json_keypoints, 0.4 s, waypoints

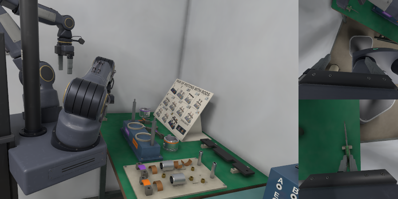R 469 282 25, 0 1 -100, -90 43 0, 7. L 213 266 307, 0 0 -100, -8 -100 0, 110. Base. Camera -284 -789 484, 71 66 -25, 70 -71 10
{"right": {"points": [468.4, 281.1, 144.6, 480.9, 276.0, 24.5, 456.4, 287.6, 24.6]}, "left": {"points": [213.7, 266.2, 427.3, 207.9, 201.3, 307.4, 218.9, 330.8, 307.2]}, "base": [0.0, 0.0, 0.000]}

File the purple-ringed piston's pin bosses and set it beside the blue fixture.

{"right": {"points": [453.2, 230.1, 199.5, 461.8, 235.8, 79.5, 446.4, 248.5, 80.7]}, "left": {"points": [217.9, 266.2, 425.7, 214.8, 209.7, 306.2, 221.3, 320.5, 305.2]}, "base": [0.1, 0.4, 0.000]}
